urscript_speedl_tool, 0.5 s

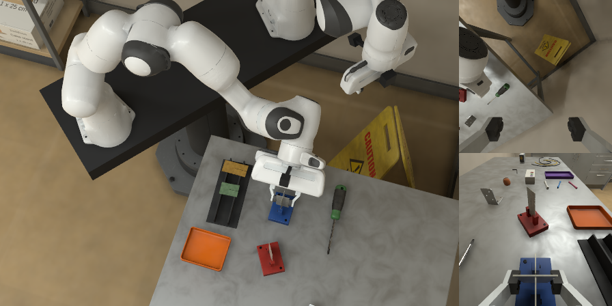R 51 1797 679, -26 49 -83, -95 0 30, 36. L 286 1548 907, 0 100 0, 85 0 53, 80. Camera 1869, -5 91 42, 100 5 0

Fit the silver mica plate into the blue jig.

speedl(in_tool([0.001, 0.000, 0.000, 0.00, 0.00, 0.00]), a=5) # right
rq_move(52) # right
speedl(in_tool([0.000, 0.000, 0.000, 0.00, 0.00, 0.00]), a=5) # left
rq_move(0) # left
